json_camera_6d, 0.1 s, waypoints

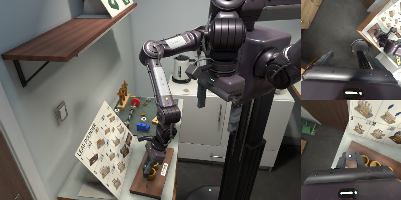R -19 295 1017, -40 84 37, -25 -49 84, 28. L 170 37 611, 4 85 52, -45 -45 77, 110. Base. Camera 930, -4 -85 -52
{"right": {"position": [-0.019, 0.295, 1.017], "rotation": [-0.880, -0.245, -0.407, -0.252, -0.486, 0.837], "gripper": 0.028}, "left": {"position": [0.170, 0.037, 0.611], "rotation": [-0.894, 0.263, -0.362, -0.445, -0.453, 0.772], "gripper": 0.110}, "base": [0.000, 0.000, 0.000]}

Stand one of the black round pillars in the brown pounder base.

{"right": {"position": [-0.017, 0.347, 1.050], "rotation": [-0.883, -0.251, -0.397, -0.248, -0.469, 0.848], "gripper": 0.025}, "left": {"position": [0.170, 0.036, 0.612], "rotation": [-0.894, 0.263, -0.362, -0.446, -0.452, 0.773], "gripper": 0.110}, "base": [0.000, 0.000, 0.000]}
